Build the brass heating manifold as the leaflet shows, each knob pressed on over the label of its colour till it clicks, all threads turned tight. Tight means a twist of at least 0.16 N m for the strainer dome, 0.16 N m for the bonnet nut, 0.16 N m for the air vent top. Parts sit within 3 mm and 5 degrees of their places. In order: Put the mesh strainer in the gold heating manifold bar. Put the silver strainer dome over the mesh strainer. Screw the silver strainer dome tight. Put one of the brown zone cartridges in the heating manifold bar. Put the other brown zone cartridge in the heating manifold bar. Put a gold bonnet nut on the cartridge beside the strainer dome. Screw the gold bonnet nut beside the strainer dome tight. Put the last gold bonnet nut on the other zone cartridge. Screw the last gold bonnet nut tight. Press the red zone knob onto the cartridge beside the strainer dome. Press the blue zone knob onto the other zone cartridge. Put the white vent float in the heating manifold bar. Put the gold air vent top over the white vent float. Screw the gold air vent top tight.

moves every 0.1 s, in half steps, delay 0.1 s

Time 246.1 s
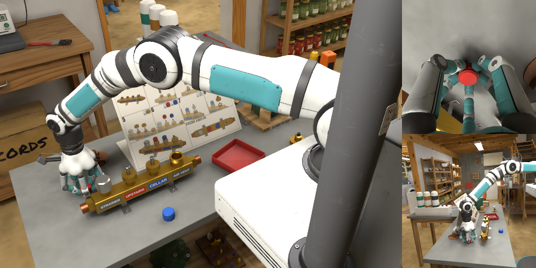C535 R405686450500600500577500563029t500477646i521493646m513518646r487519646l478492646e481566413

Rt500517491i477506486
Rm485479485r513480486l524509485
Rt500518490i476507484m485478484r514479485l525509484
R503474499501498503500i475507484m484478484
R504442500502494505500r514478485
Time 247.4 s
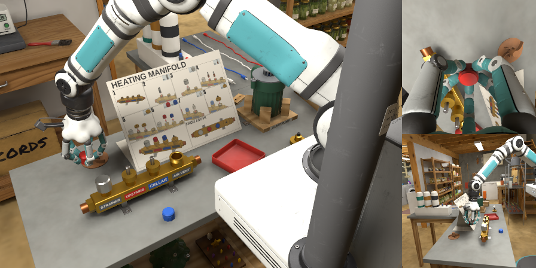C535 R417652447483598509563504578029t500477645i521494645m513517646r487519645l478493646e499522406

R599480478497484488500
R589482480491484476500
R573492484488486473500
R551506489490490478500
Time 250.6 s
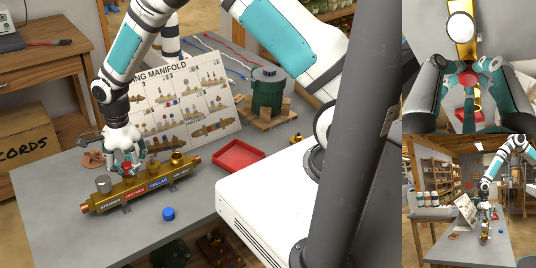C535 R442659441501600500550500587028t500478644i520495644m512517645r487519644l479492645e502520408

hold
R504494500
R504498500t500531478i460512465m475465464r525466466l541514465
Rt500512494i484505491m490485491r510486491l517506491
R502498501t500499500i499500500m500499500r500499500l501500500
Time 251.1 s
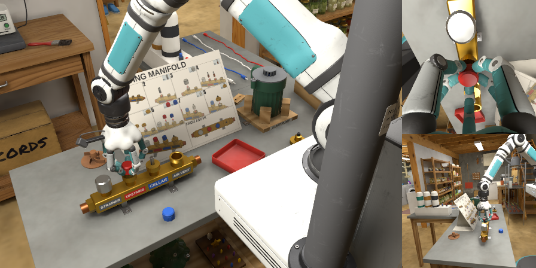C535 R443659441500600500550500587028t500478644i520495644m512518645r487519645l479492645e502520408

Ri500500499m500500499r500500499l500500499
Rt500500499i500500499m500500499r500500499l500500499
Rt500500499m500500499r501500499
Rt500499500i501500500m501501500r500501500l499500500
Rt500499500i501500500m501501500r500501500
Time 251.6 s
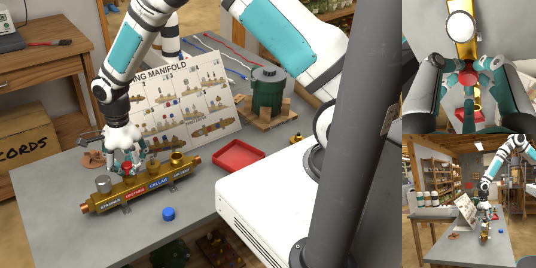C535 R442659441500600500550500587035t500474645i523494645m514520645r485521645l475491645e502520408

Rt500499500r500501500l499500500
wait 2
R505470498
R512444492501498503500i501500500m500501500r499501500
R540448474506492511500t500494501i507497501m505506501r496504501l494499501
R568468455508488517500t500493501i508496501m506507501r495506501l493498501
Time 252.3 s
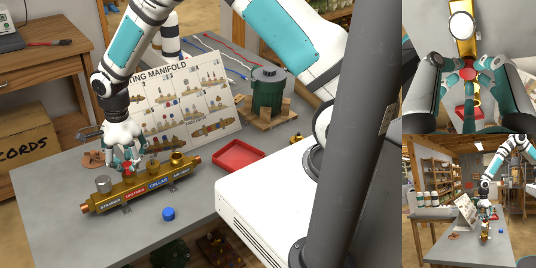C535 R444652440498600501549500587036t500474645i524494645m514521645r485522645l475491645e508513404

R582484447508484512500t500493501i508496501m505507501l493498501
R585496446503484503500i505498501r497504501
R582510447499482493500
R574524452495482487500m501501500l499500500
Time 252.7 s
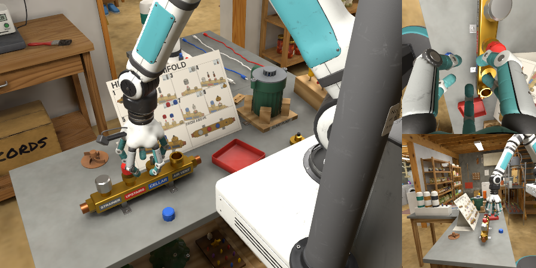C535 R461649429491600504538499592052t500466646i532490646m520528647r480528646l468489646e518503397

R549554469494482489500t500499500
R524580484495482491500
R508578497496486494500
R503560499497490497500
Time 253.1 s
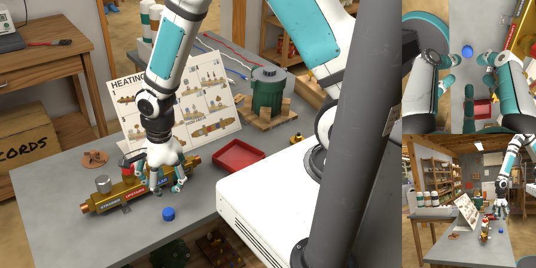C535 R470662423499600500525500597054t500465646i533490646m520528647r480528647l467489647e510510401

R503532499500494500500
hold
hold
R502498501500500500500
